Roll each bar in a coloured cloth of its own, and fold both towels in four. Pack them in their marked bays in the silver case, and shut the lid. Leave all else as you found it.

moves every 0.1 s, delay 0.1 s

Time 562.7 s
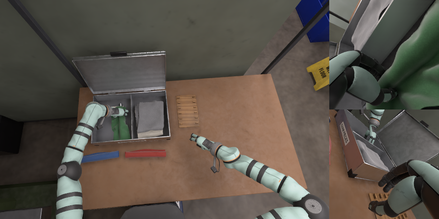C570 R541732292474594522428466561028t513519604i518560605m503559605e614660226 L441755334497599517402500480020t513476604i517444605m503443605e406702254

hold
hold
Li500521492
hold
hold
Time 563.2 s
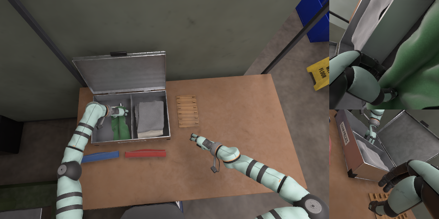C570 R541732292474594522428466561028t513519604i518560605m503559605e614660226 L441755334497599517402500480020t513476604i518444605m503443605e406702254

hold
Li497516494
Lt502478491i497514495m501508498
Lt501486495i497509497m501505499
L499498499t500491497i498506498m500504499
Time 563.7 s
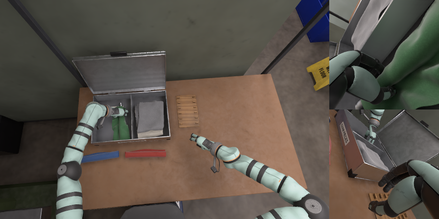C570 R541732292474594522428466561028t513519604i518560605m503559605e614660226 L441755334497599517402500480012t513472604i519448605m503446604e406702254

L499496499m500504499
L500493499t500491498i499506499
L500491498
L500488497
L500486497e497491502
